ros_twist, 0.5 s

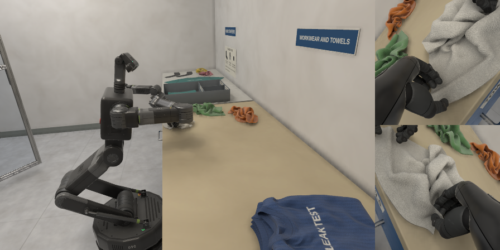R 359 105 820, 1 1 -100, 89 46 1, 2, tips 16 44 120, 20 62 124, 5 59 123, -13 61 122, -28 63 110. L 381 318 817, 1 0 -100, -87 49 -1, 29, tips 15 -25 124, 21 -69 125, 4 -68 125, -12 -70 121, -27 -69 109. Base. Camera 175 -1475 1458, 17 91 -37, 98 -21 -6

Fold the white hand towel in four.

right_twist: {linear: {x: -0.013, y: -0.007, z: 0.000}, angular: {x: 0.00, y: 0.00, z: 0.00}}
right_gripper: {position: 0.000}
right_thumb: {thumb_x: 0.002, thumb_y: 0.007, thumb_z: -0.002}
right_index: {index_x: 0.001, index_y: -0.006, index_z: -0.001}
right_middle: {middle_x: 0.000, middle_y: -0.007, middle_z: 0.001}
right_ring: {ring_x: 0.000, ring_y: -0.006, ring_z: 0.000}
right_little: {little_x: 0.000, little_y: -0.006, little_z: 0.000}
left_twist: {linear: {x: -0.011, y: 0.006, z: 0.000}, angular: {x: 0.00, y: 0.00, z: 0.00}}
left_gripper: {position: 0.014}
left_thumb: {thumb_x: 0.000, thumb_y: -0.012, thumb_z: 0.000}
left_index: {index_x: 0.000, index_y: 0.013, index_z: 0.000}
left_middle: {middle_x: 0.000, middle_y: 0.011, middle_z: 0.000}
left_ring: {ring_x: 0.000, ring_y: 0.013, ring_z: 0.000}
left_little: {little_x: 0.000, little_y: 0.016, little_z: 0.000}
cmd_vel: {linear: {x: 0.000, y: 0.000}, angular: {z: 0.000}}
